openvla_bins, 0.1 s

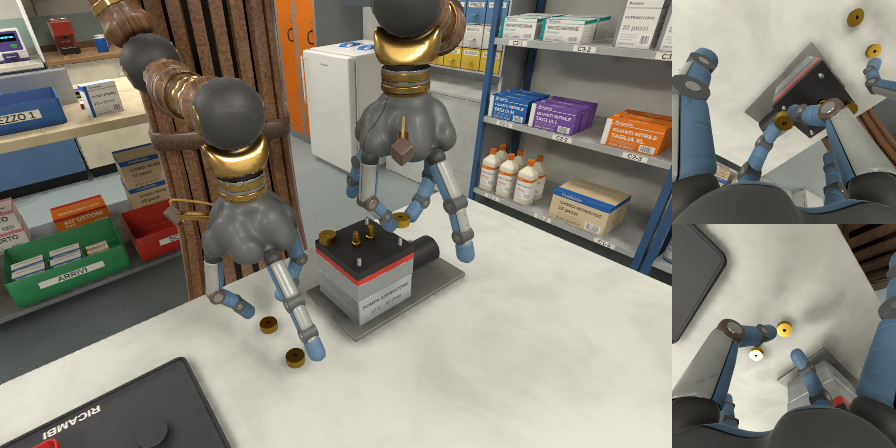R -108 114 612, 5 85 52, 81 -34 47, 35, tips 0 -28 179, 145 0 158, 0 27 178, -146 0 158. L 95 -11 595, 5 85 52, -81 34 -47, 20, tips 0 20 178, 117 0 177, 0 -20 177, -115 0 177. Camera 472, -5 -85 -52

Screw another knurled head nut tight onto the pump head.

128 128 128 128 128 128 46 128 128 128 128 128 128 128 128 128 128 128 128 129 135 132 128 128 128 7 128 128 128 128 128 128 128 128 128 128 128 128
